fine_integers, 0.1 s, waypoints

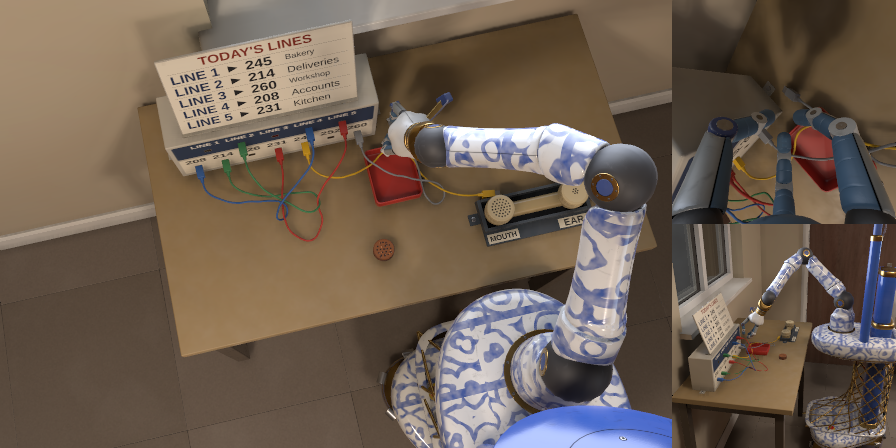R 592 148 94, 50 8 -86, -86 -12 -50, 25, tips 0 -20 147, 18 11 146, -17 10 147. Base. Camera 76 387 1510, 24 -5 -97, -23 -97 -1
59229,14783,9397,-20442,17674,-4720,2483,0,-2034,14681,1768,1052,14648,-1750,1034,14668,0,0,0

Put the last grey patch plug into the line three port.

60571,14178,7768,-20266,17559,-5003,2536,0,-2058,14690,1796,1075,14661,-1778,1057,14680,12,2,-5
